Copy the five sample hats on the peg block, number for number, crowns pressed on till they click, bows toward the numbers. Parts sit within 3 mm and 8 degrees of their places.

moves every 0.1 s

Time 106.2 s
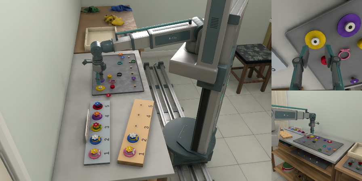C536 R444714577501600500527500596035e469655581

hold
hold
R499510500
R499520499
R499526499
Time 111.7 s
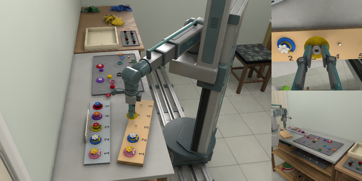C536 R498705487500600500518500598021e513646506

R515521486
R514523488
R508522493
R504520497
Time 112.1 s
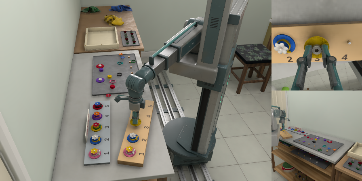C536 R502713483500600500518500598021e517653502

R501516499
R500513500
R500510500
R500509500
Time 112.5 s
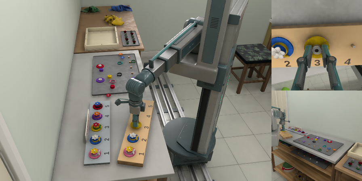C536 R502717483500600500518500598021e517657502

R500507500
R500505500
hold
R500501500
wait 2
R500501500500500500510
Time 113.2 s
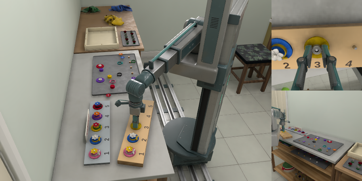C536 R502719483500600500518500598021e517658502

hold
hold
hold
hold
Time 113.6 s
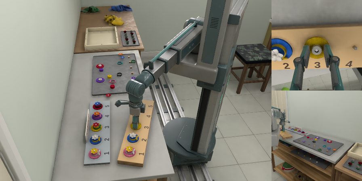C536 R502719483500600500518500598032e517659502

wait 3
R500489500
R499479502
R495472514
R490474528500501500510
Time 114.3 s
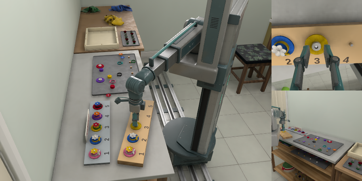C536 R501714484500600500518500598032e517654503

R484480543
R480486553500502500500
R478492558501502500500
R477496560501503500500
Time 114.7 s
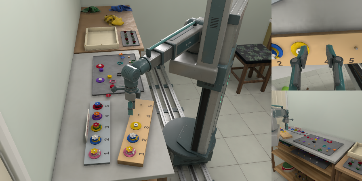C536 R495708500500600499520501598042e513649518

R477499561
R478500561500503501500
R478500561500503501500
R478500561
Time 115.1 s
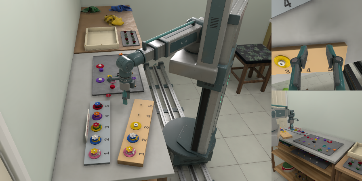C536 R488707522500600499523501597042e508649537

R477500560501502500500
R477500560501502500500
R477500560501503500500
R477500561501503500500
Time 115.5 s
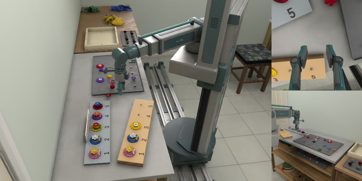C536 R480707543500600499526500597042e502648554

R477500561501503500500
R477500561
R478501560500502501500
R478502560500503501500
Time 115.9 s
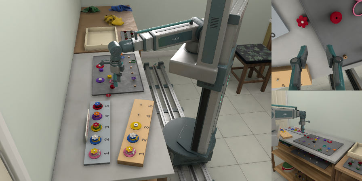C536 R473707564501600499529500596042e496648572

R478506560
R477510560501503500500
R477513559
R478515558501503500500
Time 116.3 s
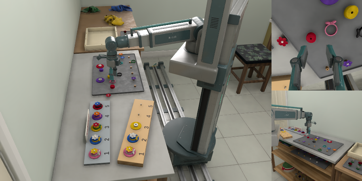C536 R465710585500600499532501595042e490651589

R479514556
R481512552501502500500
R483507544
R487504534501501500500
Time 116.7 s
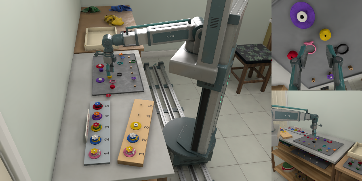C536 R459714604501600499534500594042e483654604

R492502520
R497501509
hold
hold
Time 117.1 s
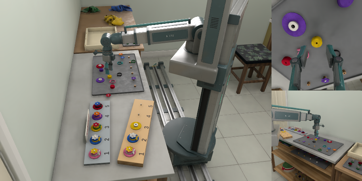C536 R457715609500600500535500594042e481655608

R500510500
R500520500
R500525500
R500523500
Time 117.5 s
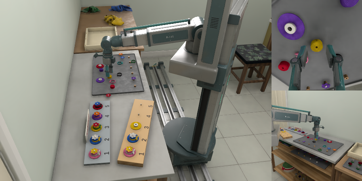C536 R457721609500600500535500594042e481659608

R500516500
R500510500
R500505500
hold
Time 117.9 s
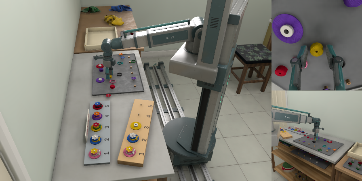C536 R457725609500600500535500594042e481663608

hold
R500500500500500500460
R500500500500500500460
R500500500500500500460
R500500500500500500460
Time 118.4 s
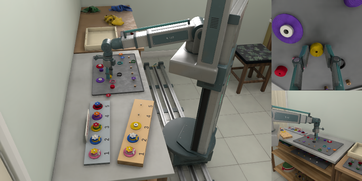C536 R457725609500600500535500594030e481663608

hold
hold
hold
hold
R500489500
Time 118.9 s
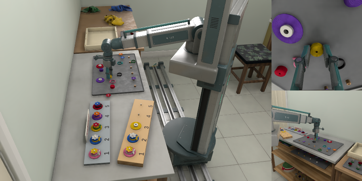C536 R457725609500600500535500594028e481663608

R501478499
R503466492
R507461482
R512463467500499500500
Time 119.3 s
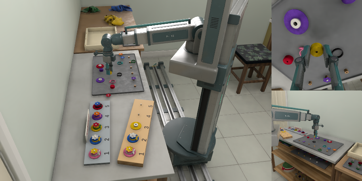C536 R458713605500600500535500594028e482655606

R517469454500498500500
R521479444500497500500
R523487440500497500500
R523494438499497500500
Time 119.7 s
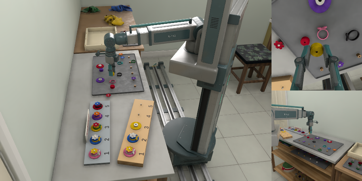C536 R465706586500600501532499595028e489648591

R523498438
R523500438499498500500
R524500438499498500500
R524500438499497500500
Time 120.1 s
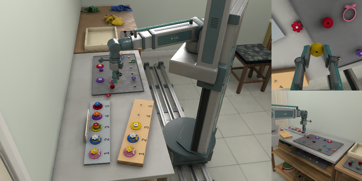C536 R473706564500600501529500596028e496647574

R524500438499497500500
R523500438499497499500
R523501437
R523501437500498499500
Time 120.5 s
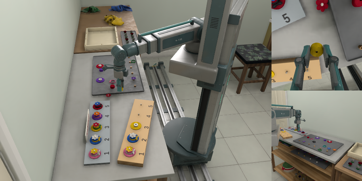C536 R481706543500600500526500597028e502647556

R523501437500497500500
R523500438
R523500438499497500500
R523500438
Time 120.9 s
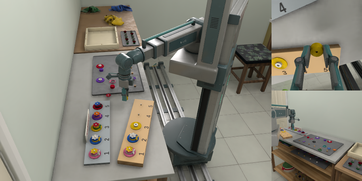C536 R488706521500600501523499597028e508647538

R523500438499497500500
R523500438
R523500438499497500500
R522500441
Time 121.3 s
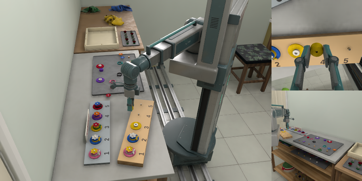C536 R496706499499600500520500598028e513647519

R520500445499498499500
R517500455
R513500465500499499500
R508500479500499500500
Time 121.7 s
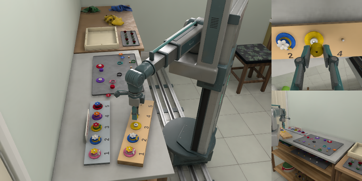C536 R502706484500600500519500598028e517647504

hold
hold
hold
R500511500
R500521500
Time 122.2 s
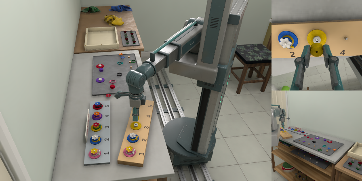C536 R502706482500600500518500598028e518648502

R500527500
R500524500
R500517500
R500513500
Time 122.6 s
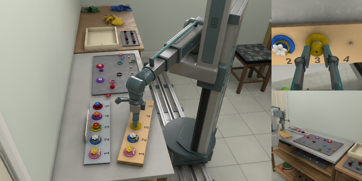C536 R502715482500600500518500598028e518655502

R500510500
R500509500
R500509500
R500509500
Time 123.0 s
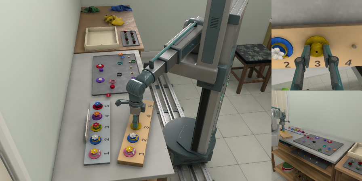C536 R502718482500600500518500598028e518658502

hold
hold
R500506500
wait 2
R500501500
R500497500
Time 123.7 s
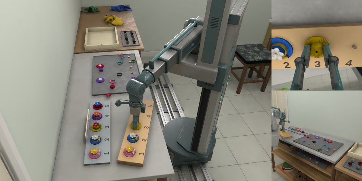C536 R502718482500600500518500598028e518658502

R500496500
hold
hold
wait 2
R500502500
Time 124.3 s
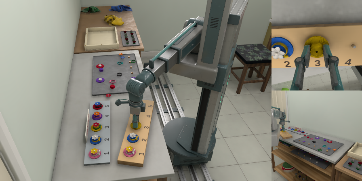C536 R502717482500600500518500598028e518657502

R500504500500500500510
R500504500
hold
hold
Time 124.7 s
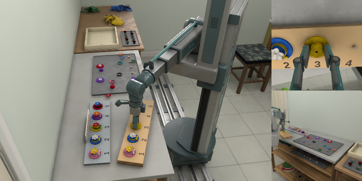C536 R502719482500600500518500598038e518658502

hold
hold
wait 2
R500490500
R500479503
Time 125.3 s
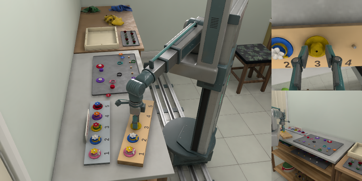C536 R502717482500600500518500598039e518658502

R500473516
R499475532500500500515
R498481549
R498487559500499500500
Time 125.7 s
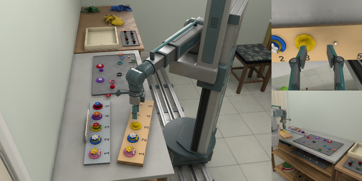C536 R502709494500600500518500598050e518650510

R498493565
R498497567
R498499568500499500500
R498500567
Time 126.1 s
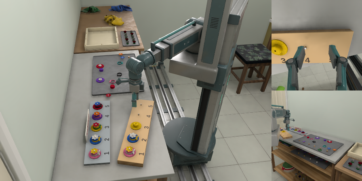C536 R501707517500600499517501599054e520648531

R498500567
R496500567501499500500
R491500566
R485500564
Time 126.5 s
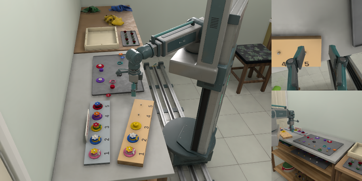C536 R500707540500600499516501599054e521648552

R478500562
R474500561501499500500
R472501561
R474501562
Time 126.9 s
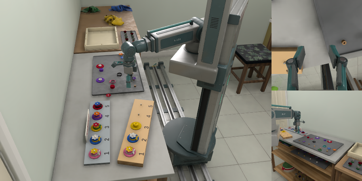C536 R492707562501600499515501599054e515648569

R477501563501499501500
R480500564
R483500566
R486500566501499500500
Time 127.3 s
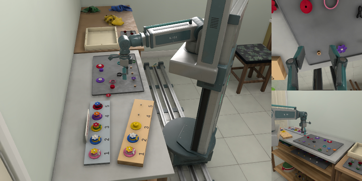C536 R485707584500600499514501599054e510648587

R490500567
R493500567501499500500
R497500568
R500500568501499500500
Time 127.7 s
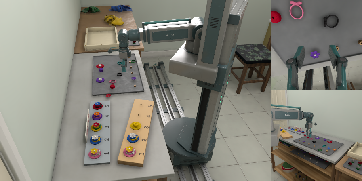C536 R484707608500600499513501599054e508648605

R504501567
R507502567501499500500
R511505566501499500500
R514509565
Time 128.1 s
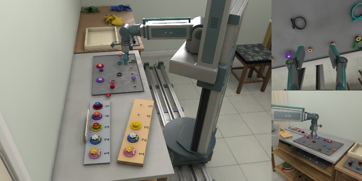C536 R487708631500600499512501599054e510649623

R518514563501499500500
R521517562
R523516558501499500500
R523514553
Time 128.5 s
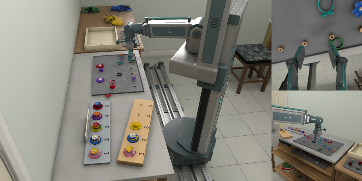C536 R495714652500600499511501599054e516653640

R517510544
R510506535
R503503522
hold
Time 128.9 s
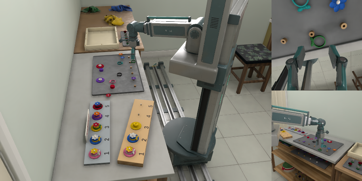C536 R498716663500600499510501599054e520655650

hold
R500500500
hold
R500501500
R500509500
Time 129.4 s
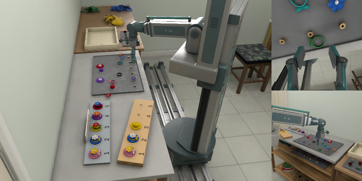C536 R498716663500600500510500599054e520655651

R500517500500499500500
R500520500
R500518500
R500515500
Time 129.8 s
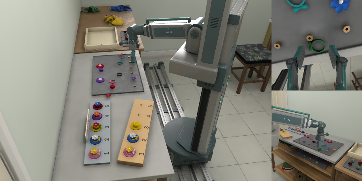C536 R499722663500600500510500600054e520660651

R500512500
R499509500
R500506500
R500503500
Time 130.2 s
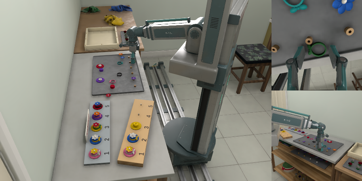C536 R498725663500600500510500600054e519662651

hold
hold
R500500500500500500460
R500500500500500500460
R500500500500500500460
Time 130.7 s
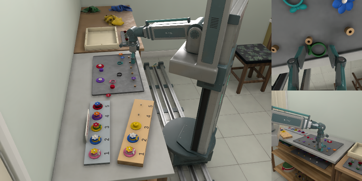C536 R498726663500600500510500600045e519663651

R500500500500500500460
R500500500500500500460
hold
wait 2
R500490500
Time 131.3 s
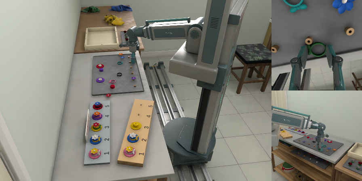C536 R498726663500600500510500600041e519663651

R500478499
R499465492500498500500
R496460482500494500500
R488461467500490500500
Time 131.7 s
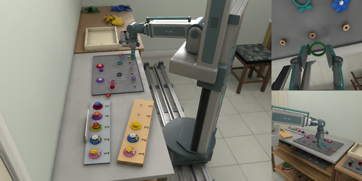C536 R498716661500600500507500600041e519655649

R480467455500487500500
R475478444500485500500
R475487439499484500500
R479495435499484500500
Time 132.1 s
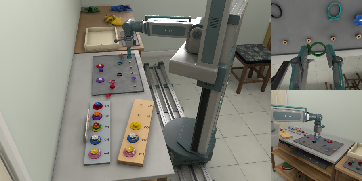C536 R490706644500600501490499600041e514647635

R482498433499484500500
R486500432499484500500
R489500431499484500500
R493501431499484500500
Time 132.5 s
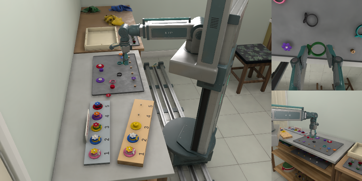C536 R485706621500600501472500596041e509647617

R496501430499483500500
R500501430499483500500
R503500430499484500500
R507500431499484500500
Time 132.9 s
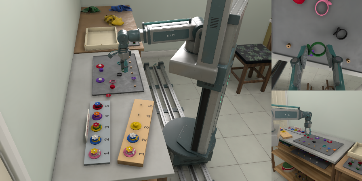C536 R484706597500600501453500588041e508647598

R510500431499484500500
R514500432499484500500
R517500432499484500500
R521500434499484500500
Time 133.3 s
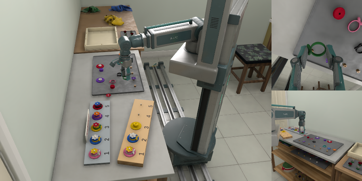C536 R487706573500600501437499578041e511647579

R524501435499484500500
R528501436499484500500
R530501437499484500500
R527500436499484500500
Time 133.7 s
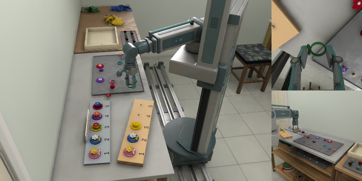C536 R496706551500600501424499565041e519647562

R521500435499484499500
R513500433499484499500
R507501432499484499500
R504501430499484500500
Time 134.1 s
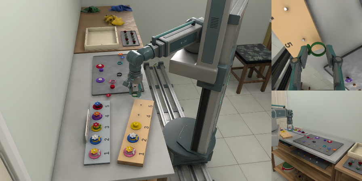C536 R502706528500600500413500549041e521647543

R503501430500484500500
R503500430500484500500
R502500431500484499500
R502500434499485499500
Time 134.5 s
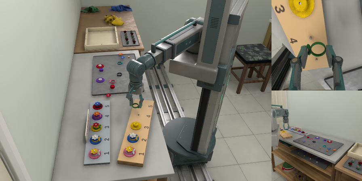C536 R502706504500600501405500531041e520647521

R502500439499487500500
R502500450499490500500
R502500461499493500500
R501500477
